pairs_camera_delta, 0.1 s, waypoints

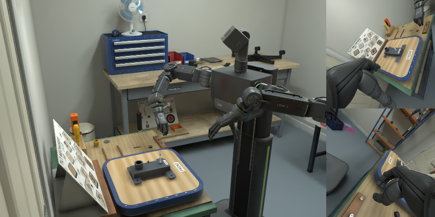R 4 139 1754, 1 93 36, 35 33 -87, 19, tips 13 23 104, 20 55 105, 5 55 105, -8 34 56, -17 33 50. L 243 115 1232, 2 93 37, 99 4 -14, 81, tips 13 10 103, 18 -89 104, 3 -90 105, -11 -90 102, -24 -88 86. Base. Camera 890, -1 -93 -36

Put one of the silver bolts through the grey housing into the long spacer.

R: position x=+3 y=+42 z=+34 rotation rx=+0.4 ry=+0.0 rz=-0.1 grip=+1 thumb thumb_x=+0 thumb_y=+0 thumb_z=+0 index index_x=+0 index_y=+0 index_z=+0 middle middle_x=+0 middle_y=+0 middle_z=+0 ring ring_x=+0 ring_y=+1 ring_z=+0 little little_x=+0 little_y=+0 little_z=+0 | L: position x=+0 y=+1 z=-1 | base forward=+0 left=+0 turn_left=+0.0
